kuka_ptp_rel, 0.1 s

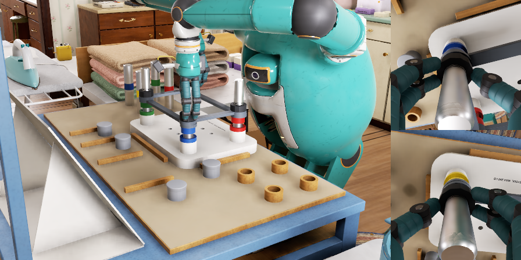R joints 113 65 -69 139 106 -88 -1, 307 -119 144, 0 0 -100, -19 98 0, 33, tips 0 -25 145, 12 24 146, -12 24 146. L joints 118 62 -82 109 -75 85 -37, 457 121 144, -1 0 -100, -32 -95 0, 33, tips 0 25 145, 12 -24 146, -12 -24 146. Torso joints 427. Base. Camera 1012 1100 516, -47 -81 -35, -86 51 0

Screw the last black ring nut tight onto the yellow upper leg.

R: PTP_REL {A1 0.61, A2 0.13, A3 -0.69, A4 0.04, A5 0.12, A6 0.47, A7 11.37}
R: GRIP(17.8)
L: PTP_REL {A1 -0.92, A2 -0.16, A3 1.30, A4 0.11, A5 -0.64, A6 0.84, A7 -12.09}
L: GRIP(17.6)
